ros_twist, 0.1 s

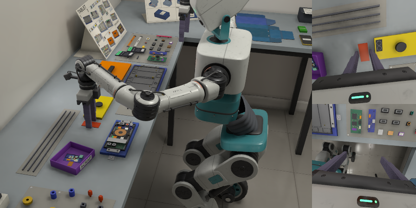R 285 -360 964, 0 0 -100, 0 -100 0, 128. L 517 358 835, 0 0 -100, 6 -100 0, 40. Base. Camera -58 1503 1726, 21 -82 -54, -96 -26 2

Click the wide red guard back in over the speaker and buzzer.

right_twist: {linear: {x: 0.000, y: 0.000, z: 0.000}, angular: {x: 0.00, y: 0.00, z: 0.00}}
right_gripper: {position: 0.128}
left_twist: {linear: {x: 0.002, y: -0.003, z: -0.005}, angular: {x: 0.00, y: 0.00, z: 0.00}}
left_gripper: {position: 0.040}
cmd_vel: {linear: {x: 0.000, y: 0.000}, angular: {z: 0.00}}
